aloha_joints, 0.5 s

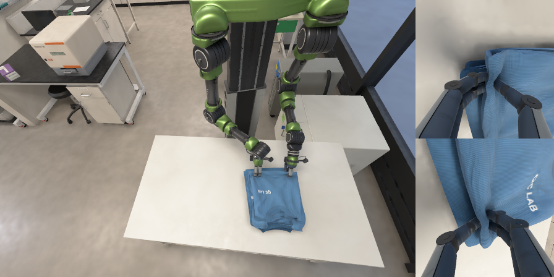R joints -35 -7 99 14 -102 48, 376 -22 882, 39 -4 -92, 90 -20 39, 4, tips 0 -12 146, 12 9 148, -12 10 148. L joints -9 -25 108 10 -31 164, 400 161 877, 21 -3 -98, 93 -30 21, 5, tips 0 21 145, 12 -2 146, -12 -1 146. Torso joints 775. Base. Camera 804 -296 1960, -56 1 -83, 13 99 -8
[-0.156, -0.442, 1.884, 0.179, -0.540, 2.870, 0.04, 0.000, 0.021, 0.145, 0.012, -0.002, 0.146, -0.012, -0.001, 0.146, -0.617, -0.126, 1.732, 0.248, -1.777, 0.837, 0.03, 0.000, -0.012, 0.146, 0.012, 0.009, 0.148, -0.012, 0.010, 0.148, 0.775, 0.000, 0.000, 0.000]

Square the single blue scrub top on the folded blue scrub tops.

[-0.171, -0.483, 1.927, 0.193, -0.537, 2.887, 0.00, 0.000, 0.005, 0.139, 0.012, 0.009, 0.140, -0.012, 0.009, 0.140, -0.620, -0.167, 1.790, 0.251, -1.796, 0.844, 0.00, 0.000, 0.007, 0.137, 0.012, -0.008, 0.140, -0.012, -0.006, 0.141, 0.775, 0.000, 0.000, 0.000]
